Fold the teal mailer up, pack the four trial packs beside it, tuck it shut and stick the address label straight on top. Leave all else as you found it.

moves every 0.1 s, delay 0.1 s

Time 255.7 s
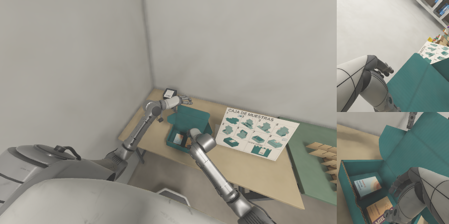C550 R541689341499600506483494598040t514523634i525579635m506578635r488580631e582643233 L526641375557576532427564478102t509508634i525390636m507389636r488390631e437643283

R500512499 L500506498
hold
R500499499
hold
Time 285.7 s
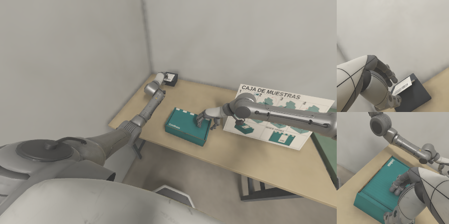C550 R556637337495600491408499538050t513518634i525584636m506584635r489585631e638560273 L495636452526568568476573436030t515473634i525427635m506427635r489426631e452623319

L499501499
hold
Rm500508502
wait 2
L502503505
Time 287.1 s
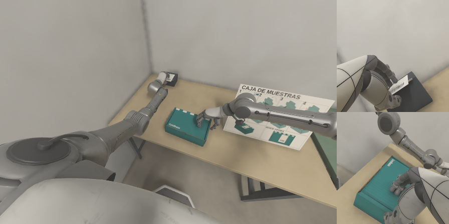C550 R556637337495599491408499538050t513518634i525584636m507584635r489585631e638560273 L499640462525568569476573436030t515473634i525427635m506427635r489426631e463613327

Lt500498500i500502500m500502500r500501500
Lt501495500i500505500m500505500r500505500
Rm499507503 Lt501495500i500505500m500505500
Lt501495500i500505500m500505500r500505500
Lt501495500i500505500m500505500r500505500
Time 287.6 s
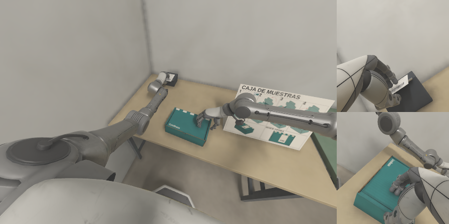C550 R556637337495600491408499538050t513518634i525584636m506584635r489585631e638560273 L499640462525568569476573436020t515468634i525431635m506431635r489430631e463613327

Lt501496500i500505500m500505500r500505500
Rm500508502 Lt501495500i500506500m500505500r500505500
Lt501495500i500506500m500505500r500505500
Li500506500m500505500r500505500
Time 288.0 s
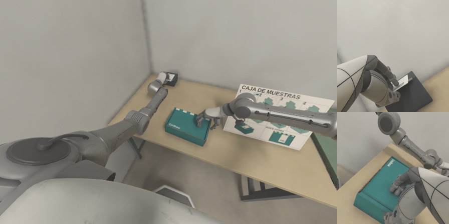C550 R556637337495600491408499538050t513518634i525584636m506584636r489585631e638560273 L499640462525568569476573436009t516462634i525438636m506437636r489436631e463613327

Lt501495500i500503500m500505500r500505500
Li500500499m500500499r500505500
Lt501495498i499504498m500502498r500506500
Lt501492497i499507498m500504498r500505500
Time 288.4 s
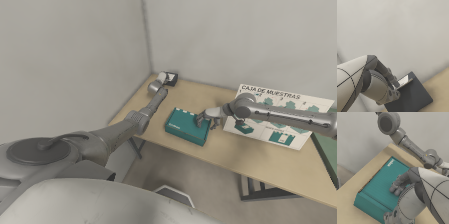C550 R556637338495600491408499538050t513518634i525584636m506584636r489585631e638560273 L499640462525568569476573436005t517461635i525439636m506439636r489442631e463613327

Lt501492497i499508498r500502499
Lt501492497i499506498r500502499
Lt500493498r500503499
Rm500507501 Lt500493498r500502499
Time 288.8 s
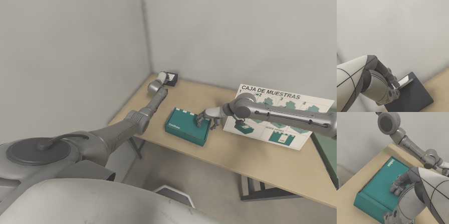C550 R556637337495600491408499538050t513518634i525584636m506584636r489585631e638560273 L499640462525568569476573437002t517459634i525441636m506440636r488444632e463613328

Lt500493498i499506498
Lt500491497m500503498r500503499
Lt500490497i499507498m500504498r500502499
Lt500489496i498508497
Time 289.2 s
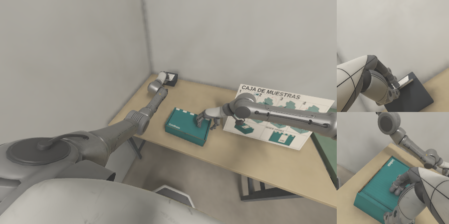C550 R556637337495600491408499538050t513518634i525584636m506584635r489585631e638560273 L499639462525568569476574437001t517459634i525442636m506440635r488444632e463613328

Lt500489496r500503499
Rm501507502 Lt500489496i498509496m500505498
Lt500489496
Lt500490497r501504498
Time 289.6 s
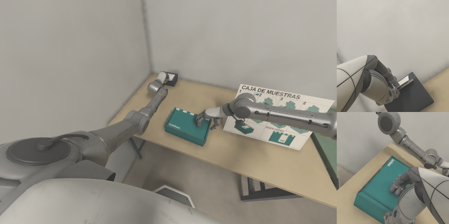C550 R556637337495600491408499538050t513518634i525584636m507584635r489585631e638560273 L499639462525568569476574437000t517457633i525442635m507441635r488444632e463613328

Rm500506503 Lt500490497
Lt499490497
Lt499489496i499508497
Lt499490496r500503499
L499501499t499490496
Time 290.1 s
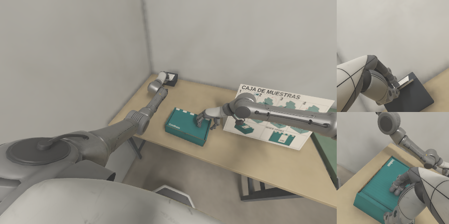C550 R556637338495600491408499538050t513518634i525584636m507584635r489585631e638560273 L499639462525568569476574437000t517457633i525442635m507441635r489444631e463613328

L499497498t499490497
L499491497t499490497
L498485495t499490497r500504498
L497481493t499490497i498508497r500502499
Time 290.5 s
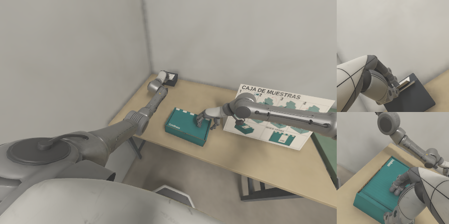C550 R556637337495600491408499538050t513518634i525584636m507584636r489585631e638559272 L498635461525568569476573436000t518456633i525444635m507443635r489447630e461615326

Rm499507502 L496477492t499491497
L496474491t499491497r500499501
L495468487t498491497
L495464480t498491497
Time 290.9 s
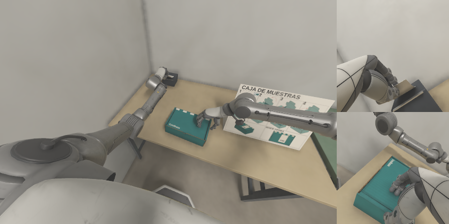C550 R556637337495599491408499538050t513518634i525584636m506584636r489585631e638560273 L497625457525568569476573436000t518456633i525444635m507442635r489446631e453618324

L497464469501501499500t498491497r500501500
L502470459t498491497
L509481452502501499500t498491497
L515491449502501499500t498491497
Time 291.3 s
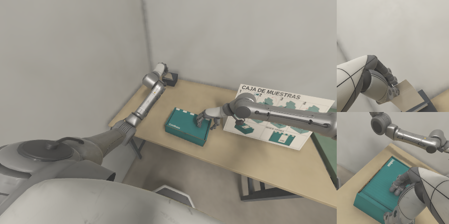C550 R556637337495600491408499538050t513518634i525584636m506584636r489585631e638560273 L498613441526567570476574437000t518456633i525444635m507442635r489447631e445626315

L517496447502502499500t498491497r500501500e500524467
L518496447503502499500t498491497e501522467
L517496447t498491497e504520466
Rm500507501 L517496447502501499500t498491497e499517469
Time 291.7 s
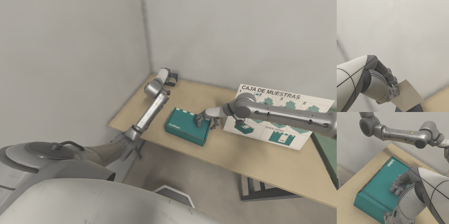C550 R556637337495599491408499538050t513518634i525584636m506584635r489585631e638560273 L505611419528564571476577440000t518456633i525444635m507442635r489448631e445636301

L518497447502502499500t498491497m499504499r500501500e496515470
L518498447502502499500t497491497i499507498e493513472
L517497447502502499500t497491497e490510474
L517498447503501499500t497490496e489508475
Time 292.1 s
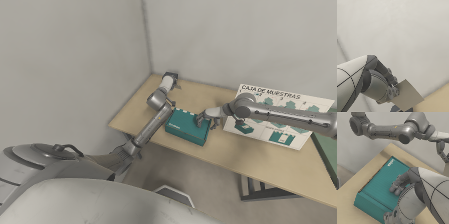C550 R556637338495599491408499538050t513518634i525584636m506584635r489585631e638560273 L513609396530561573476579443000t517456634i525444635m506443635r489449631e442641288

Rm500506502 L517501447502501499500t497489496r500501500e489507475
L518505447502502499500t497489496e489507475
L517508447502502499500t497489496m500504498e490507474
Rm500506503 L518509447502502499500t497489496i498507497e489506475
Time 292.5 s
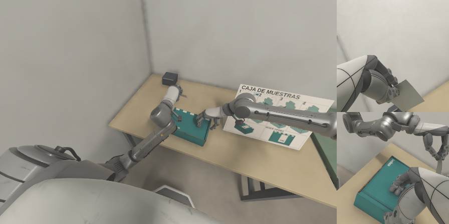C550 R556637338495599491408499538050t513518634i525584636m506584635r489585631e638560273 L520610374532558575477581446000t518456634i525444635m506443635r489450631e438645277

L518509447502502499500t497489496r500501500e493505473
L518510447502502499500t497489496e493504475
L517510448502502499500t497489496e494503475
L516510452502502499500t497489496e492501484
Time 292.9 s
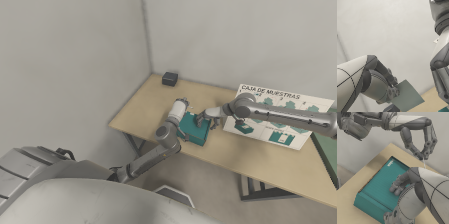C550 R556637338495600491408499538050t513518634i525584636m506584635r489585631e638560273 L527614352534556576477583449000t518456634i525444635m506443635r489451631e435647265

L511506469t496489496e493500495
L504503489501501500500t496489496e496500502
Rm501506502 L501501499t496489496e499500503
Lt496489496e500500502
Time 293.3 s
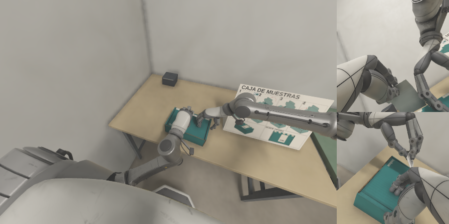C550 R556637338495600491408499538050t513518634i525584636m507584636r489585631e638560273 L530616344535554576477584451000t518456634i525444635m506443635r489451631e433647264

Rm500506502 Lt496489496
Lt496490496
L499501500t496490496
R498502498 L499508501499498498500t496490496i499507498
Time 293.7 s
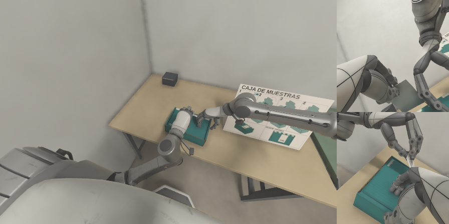C550 R556637338495600491408499538050t513518634i525584636m507584636r489585631e638560273 L530616344535554576477584451000t517456634i525444635m506443635r489451631e433647264

R498501497499501499500 L499515501498497496500t496489496
R497500496 L498518499499498496500t495489496
R497499495499501499500m500506501 L497518495501500498500t495489496
R497499495499501499500 L495517492503500499500t495489496e486498496
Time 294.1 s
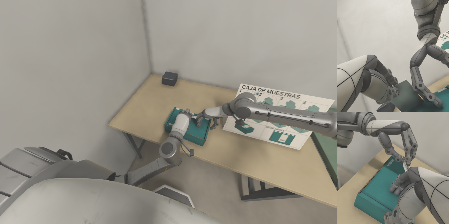C550 R555636337496599491408500540051t513518634i525584636m506586637r489585631e638559273 L530623343535553577482585450000t517456634i525445636m506443635r489451631e432647259

R496498496500501500500m501503500 L495516491504500498500t495489496
R497497497500501500500m501501500 L495517492t495489496
R498496497500502500500t500501500i500498500m500497499r500498500 L496517492502500499500t495489496
R500492500t501504500i500495500m500493499r500495500 L497518493503500499500t495489496
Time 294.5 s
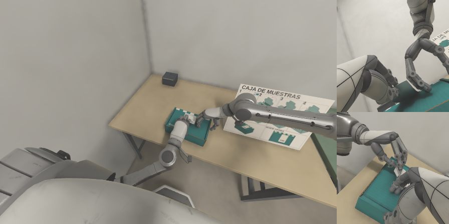C550 R555635336495599491409500542052t513518634i525584636m507588636r489584631e639559272 L528630340536549579484587453000t517456634i525445636m506443635r489451631e427646257

R501489504i500495500m500493499 L497518494503500499500t495489496
R502486508t501504500i500494499m500494499r500495500 L498511496t495489496
R499486510t501503501i500496500m500494500r500496500 Lt495489496
R482491516t500503500m500495500 Lt495489496r500501499
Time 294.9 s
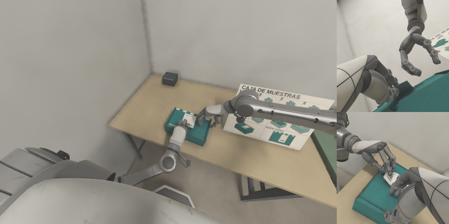C550 R555630339495599491409499542040t514523634i525577635m507580635r489578631e638556273 L528635338537547581485588456000t517456634i525445636m506443635r489450631e424645258

R463499522t500503500m500499500 L499500500t495489496
R460505522t501513498i499493499m500496499e471508533 Lt495489496m500503499
R468508516t500501500i500500499m500499500e476507525 Lt495489496
R483510507i500502500 Lt495489496
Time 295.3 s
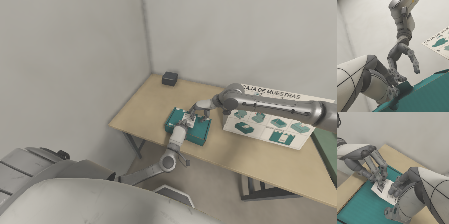C550 R542632347495599490409500542027t515531633i524572635m507576635r489577631e629559285 L528635338537547580485588456000t517456634i525445636m506443635r489450631e424645257

R494512500 Lt495489496
R500514498 Lt495489496r500502499
R500513498 Lt495489496
R499508499 Lt495489496
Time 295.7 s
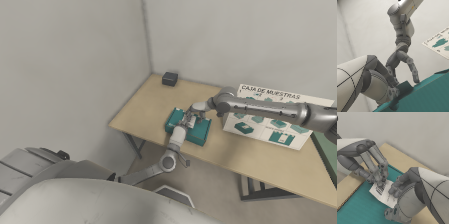C550 R540637348495599491409499542034t515526634i525575635m507575635r489577631e627563286 L528635339537547580484588456000t517457634i525445636m506443635r489449631e424645258

Lt495488496
Lt495488496m500502499r500504498
Rm500502501 Lt495488496
R501504499i500503501 Lt495488495
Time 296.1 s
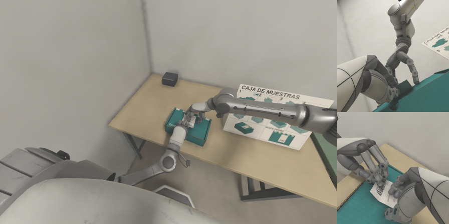C550 R540637348494599491409498542033t514526634i525574635m507575634r489577631e627563286 L528635339537547580484588456000t517457634i525445636m507444635r489448631e424645258

R501500499t500499500m500503502 Lt495488495
R500495499i500503501 Lt495488496
R499491499i500503501 Lt495488496
R501489497 Lt495489496
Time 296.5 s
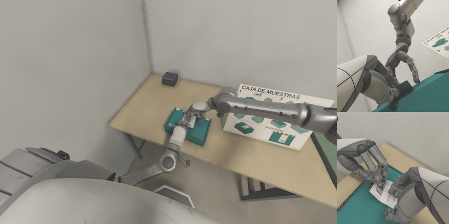C550 R540635348495599491409499542037t514525634i525577636m507577636r489577631e627562286 L528635338537547580484588456000t517457634i525445636m507443635r489450631e424645257

R513490491500500499500i500499500m500499499 Lt495489496
R525493484 Lt495489496
R531498480i500498499 Lt495489496
R531502480e520493477 Lt495489496
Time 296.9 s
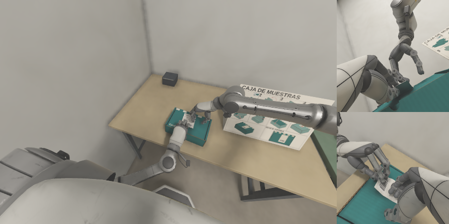C550 R549633343496600491409500542035t514525634i525576636m507576635r489577631e634559279 L528635338537547580485588456000t517457634i525445636m507443635r489450630e424645257

R525506484e515498481 Lt495489496
R517509489e510502486 Lt495489496
R509511494 Lt495489496
R503510497 Lt495489496
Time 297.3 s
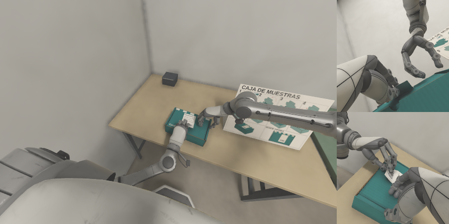C550 R557636338496600491409500542035t514525634i525576635m507576635r489577631e639559272 L528635338537547580485588456000t517457634i525445636m507443635r489450630e424645258

R499507499 L499498500499500500500t495489496
L500495501t495489496
L500494501498500500500t495489496
Rm500502502 L500494501498500501500t495489496
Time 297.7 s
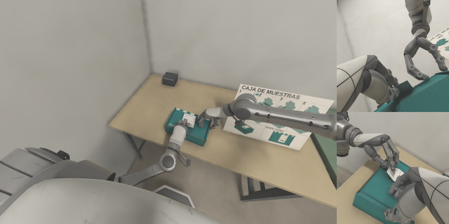C550 R557637338495600491409499542034t514525634i525576635m507575634r489577631e639560273 L528634339537548579484587454000t517457634i525445636m507443635r489452630e425645257

R501503498 L500494501498500501500t495489496r500498501
Rm500503503 L500495501t495488496i498507497
L500496500499500500500t495488496
Lt495489496
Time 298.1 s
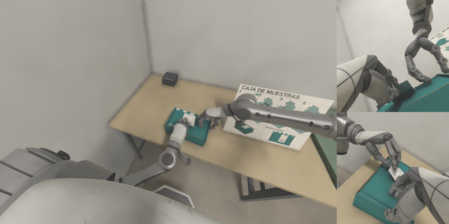C550 R557637338495600492409499542035t514525634i525576635m507575634r489577631e639560272 L528632340536551578483586452000t517456634i525445636m507443635r489450630e426646256

Lt495489496
Rm499503503 Lt495489496
Lt495489496
L500497500t495489496
L500494501499500501500t495489496
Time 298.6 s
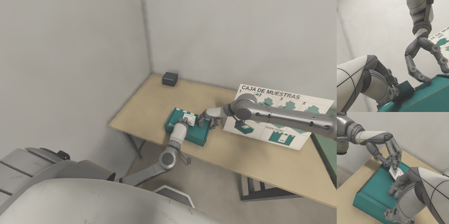C550 R557637338495600492409499542035t514525634i525576635m506575635r489577631e639560272 L528632340536551578483586452000t517456634i525445636m507443635r489450630e427646256

Rm500504502 L501492502498500501500t495489496
L501491502497500501500t495489496
Rm500505502 L501491503497500501500t495489496
R500504499 L501492504498500501500t495489496
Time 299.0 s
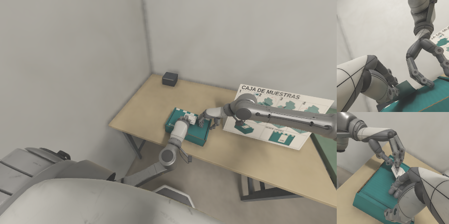C550 R557637338495600492409499542035t514525634i525576635m506575635r489577631e639560272 L529628341535554576482584449000t517456634i525445635m507443635r489450630e430647255

Rm500505503 L501493503498500501500t495489496
L501493502498500501500t495489496
L501492502t495489496
L500492502499500501500t495489496
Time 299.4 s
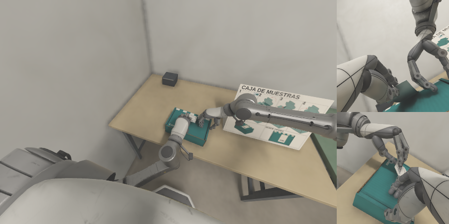C550 R557637338495600492409499542035t514525634i525576635m506575635r489577631e639560272 L529626342535557575481582447000t517456634i525445635m507443635r489450630e433647256

L500495501t495489496
Rm500506503 Lt495489496
Lt495489496
Lt495489496
Lt495489496
Lt495489496
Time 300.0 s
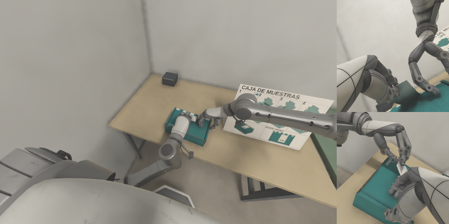C550 R557637338495600492409499542035t514525634i525576635m506575635r489577631e639560272 L530625342534557574480582446000t517456634i525445635m507443635r489450630e433647257

Rm500507502 L499499501t495489496
L498499501t495489496
Lt495489496
Rm500507503 Lt495489496
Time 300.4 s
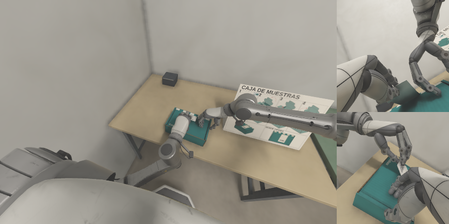C550 R557637338495600492409499542035t514525634i525576635m507576635r489577631e639560272 L529624343534557574480582446000t517456634i525445635m507443635r489450630e433647257

Lt495489496
Lt495489496
R499501499 L499502498501500499500t495489496
R499497499 L497506496502500499500t495489496
R499493500 L496510495503500499500t495489496
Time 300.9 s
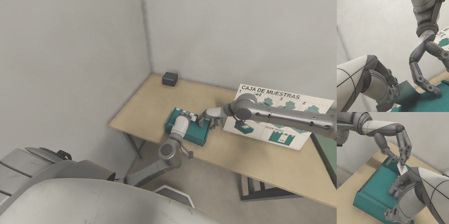C550 R557637338495600491409499542035t514525634i525576635m506577636r489577631e639559272 L529625342535557575481582447000t517456634i525445635m507443635r489450630e432647256

R499490501 L496511494503500498500t495489496
R498487503m500497499 L496512493503500498500t495489496m500504499
R499487504m500494498 L496513494504500498500t495489496
R499487505 L497513495504500498500t495489496
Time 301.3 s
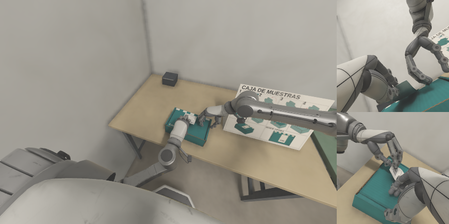C550 R557632339496599491409500542037t514525634i525576635m506579637r489577631e639557273 L528631340536551578483586451000t517456634i525445635m507443636r489450630e427646254

R499487505 L497513496504500498500t495489496
R493490509m500499499 L498510497503500498500t495489496i499506498
R482496515 L499505498502501499500t495489496m499504498
R474500519e480504525 Lt495489496r500501499
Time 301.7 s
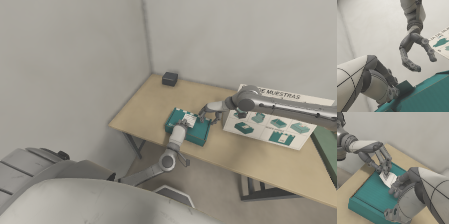C550 R555628342496599491409500542035t514525634i525576635m506576635r489577631e636556277 L527635339537547580485588455000t517456634i526445636m507443636r489449631e424645256

R471501520e477503527 L499500500500500500500t495489496
R473502516 Lt495489496
R478503511 Lt495489496
R486504506 Lt495489496
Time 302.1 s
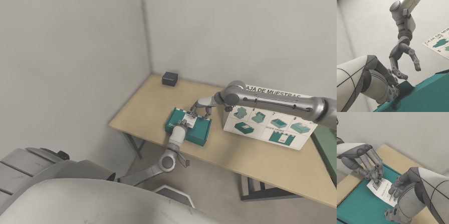C550 R544629350496599490409500542035t514525634i525576635m506576635r489577631e628557286 L527634338537547580485588456000t517456634i526445636m506443636r489449631e424645255

R494502502 Lt495489496
Lt495489496
Lt495489496
Lt495489496
